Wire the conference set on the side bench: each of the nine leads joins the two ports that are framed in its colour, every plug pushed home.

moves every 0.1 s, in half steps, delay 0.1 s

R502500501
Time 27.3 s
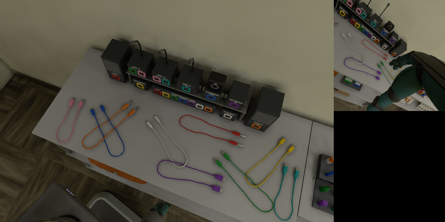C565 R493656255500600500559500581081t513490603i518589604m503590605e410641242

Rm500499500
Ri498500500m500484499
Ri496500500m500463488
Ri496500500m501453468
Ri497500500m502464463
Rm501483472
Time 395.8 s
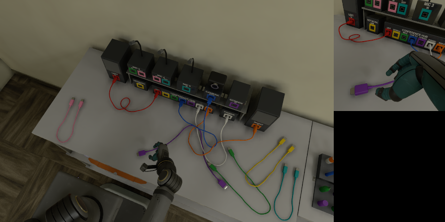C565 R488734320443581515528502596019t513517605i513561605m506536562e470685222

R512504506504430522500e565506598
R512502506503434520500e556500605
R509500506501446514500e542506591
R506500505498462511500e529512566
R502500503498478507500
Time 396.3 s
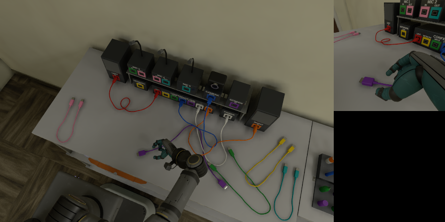C565 R490735320431571486482501598019t513517605i513561605m506536562e482687242

hold
R500500500
hold
hold
R484506505t500501500i500499500
R466516508
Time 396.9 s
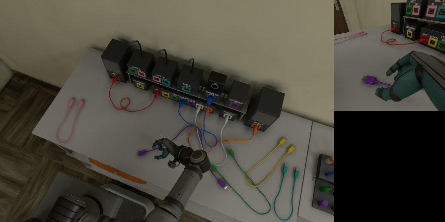C565 R489735320431570483477502597019t513517605i513561605m506536562e482687244

R445526513
R436536515500498500500e492482496
R448540514e496486501
R467538509e501498504
R486530505e503508500
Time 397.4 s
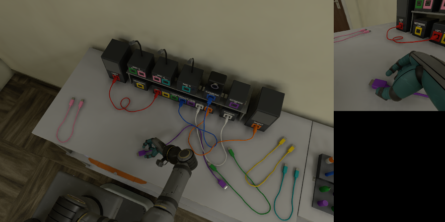C565 R478742323431570482477502597018t513518605i513561605m506536562e482686243

R496520501e503508500
R500510500e500502500
hold
hold
hold
Rt500503500i500497500
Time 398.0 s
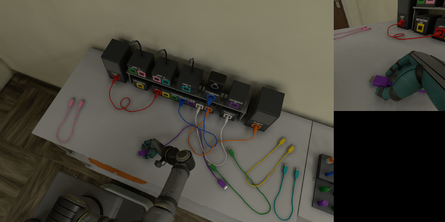C565 R478745323431570482477501597017t513519605i513560605m506536562e482687243

Rt500505500i500495500
Ri500495500
Rt500505500i500495500
Rt500504500i500495500
Rt500504500i500495500
Rt500501500i500498500
Rt500506498i501494498m500500499
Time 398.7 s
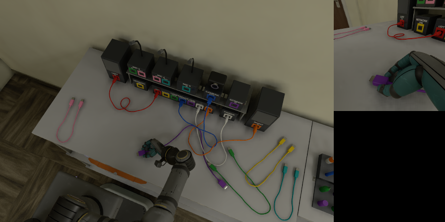C565 R478745323431570482477502597008t513525605i513553606m506536562e482687243

Rt501511496i502489496m500500497
Rt501512496i502489496
Rt500507498i500494498m500500497
Rt500505499i500495499m500500497
hold
Rm500500497
hold
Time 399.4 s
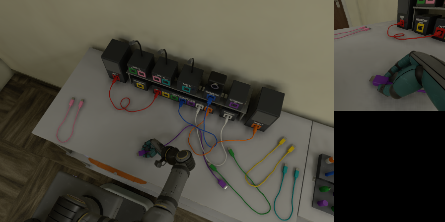C565 R478745323431570482477502597008t513525604i513553605m506536556e482687243

hold
Rt501509498i502491497m500501499e498486507
R498500501t501514496i502487495m500501498e492460523
Ri502486495e485438541
Rt501515495m500501498e481432551
R501500502e479438555
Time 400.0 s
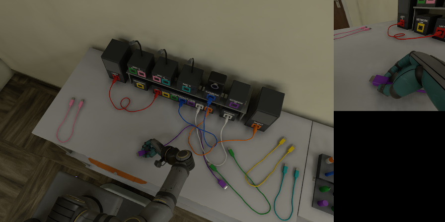C565 R478745323431570482476502597007t513525604i513552605m506538554e480678249

Re477444559
Re475450561
Re474456559
R501494502
R501484502
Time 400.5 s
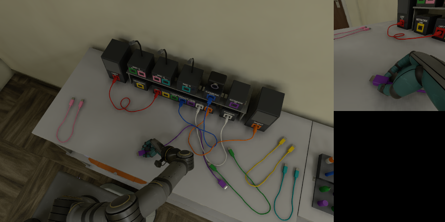C565 R478745323431570482477501597007t513525604i513553605m506538553e475667261

R502468503500504500500
R506452505500508500500e486484478
R517446512500522500500e486484461
R530446520500538500500e485486449
R543452528500554500500e483488443
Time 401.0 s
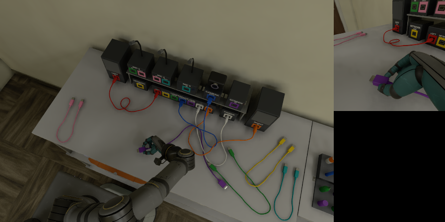C565 R480735325429570491489502599007t513525604i513553605m506538553e472664256

R549458533500566500500e474482452
R553462538500572500500
R551466539499574498500t501516495i502485495
R551466539499574498500t502519493i503482493
R551466539499574498500t503522492i504479491
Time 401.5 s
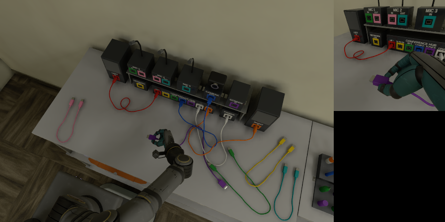C565 R492727335435571528541502591007t513526604i513553605m506538553e464658249

R551466539502574499500t503525490i505476489
R550466540502574499500t503527488i505473487e451460514
R550466540500574497500t503530486i506471485
R548466541499574498500
R547468543499574498500
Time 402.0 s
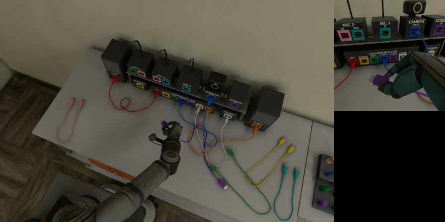C565 R504719345461571559584501554006t513526604i513552605m506538553e454649252

R545470544499572498500
R536476535499556498500
R523482525500538497500
R516488515502526499500
R514492512502520499500t503524490i505476489m500500499
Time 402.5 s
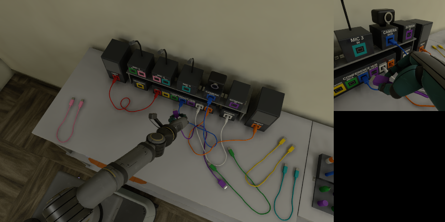C565 R512714352488572569599501516006t513526604i513552605m506538553e446645262

R512494513500518500500t502516495i503483494
R512492513500518497500t501513496i502486496
R514488515502518496500
R517492512499522498500
R521508519498534501500e515508521
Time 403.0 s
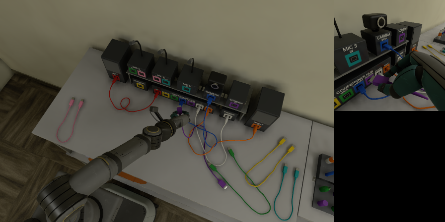C565 R516712354499571571600500502007t513526604i513553606m506538552e443644269

R528524524497546502500e539524523
R528560524497550502500t501516495i503484494e565548521
R527582523499544498500t501514496i503486495e589554523
R525600521500536497500e607570523
R523604521500530497500i502486495e607582523
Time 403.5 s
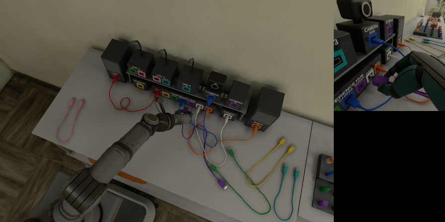C565 R522726359521572566595500469007t513525604i514552605m506538552e458653274

R521588525502522499500t501515495e589584523
R519568526502516499500e565574521
R516540525e542556516
R510520520e524536509
R507506512
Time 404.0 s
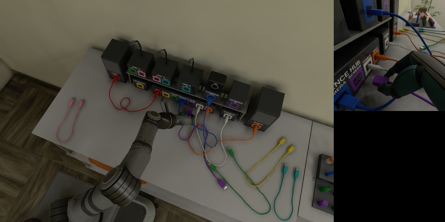C565 R527740365529572563591500458007t513525604i513552605m506538552e472668279

R502500506
hold
hold
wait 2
R498498504501504502500t502514496i502487496
R494496509501506504500t501513496i501488496e507510502
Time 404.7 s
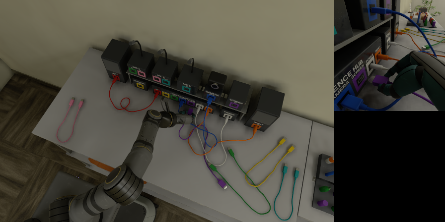C565 R527740365529571563591500458007t513525604i513552605m506538552e473669279

R492494513502508506500t501512496i501489496e511516504
R492496513501508504500e511516504
R497496512502506503500t501511497
R500498510i502489497
R503500508
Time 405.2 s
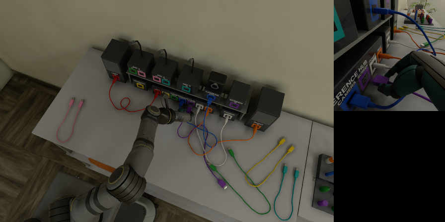C565 R526739368531572563588503453008t513525604i513553605m506538552e475672280

R505500506i502490497
R506500508
R504498509
R503498508
R502498506
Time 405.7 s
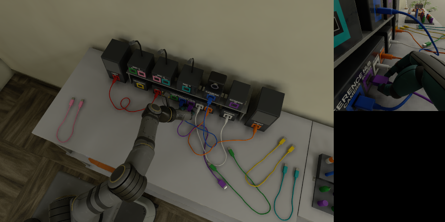C565 R526739370531572563588503453008t513525604i513553605m506538552e475673282

R502500506i501489497
Rt502514496i502486496
Rt502516495i502484494
Rt503518494i503482493
Rt504520493i504480492
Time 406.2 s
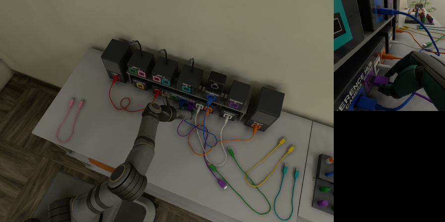C565 R527739370531572563588503453007t512526604i513552605m506538552e475673282

Rt504522491i504479491
R499500498
R495500496
R494500495
R494500499t502515495i502485494
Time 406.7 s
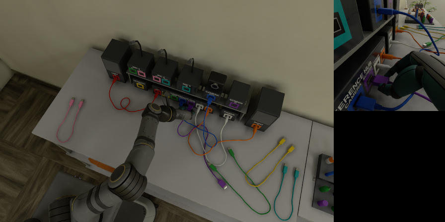C565 R526739370531572563588503453007t513526604i513552605m506538552e475673281

R498500504t501509498i501490497
R500500507
R503500508
R503498508t501511497
hold
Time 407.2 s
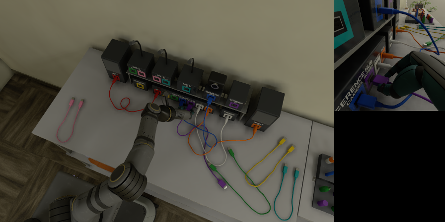C565 R526739370531572563588503453008t514525604i513553605m506538552e475673282

Rt501513496i502488496
Rt502515495i503486495
Rt502517494i503484494
Rt502519493i503482493
Rt502521492i503480492
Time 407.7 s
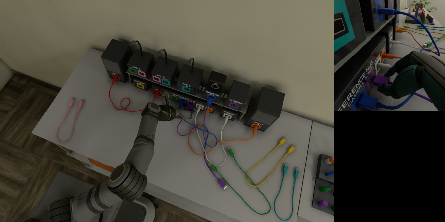C565 R526739370531572563588503453007t513526604i513552605m506538552e475673282

R501502502t503522492i504479491
R498502497
R497502492
R500504493
R504506495t501515495i503486495
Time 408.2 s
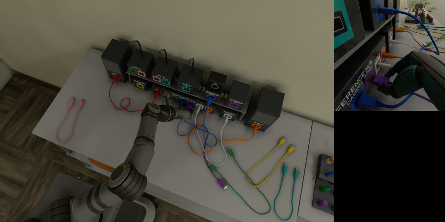C565 R526739370531571563588503453007t514526604i513552605m506538552e475673281

R506506501t500510497i501491497
R505502506
R503500508i501490497
R503500508
Rt501511497i502487496
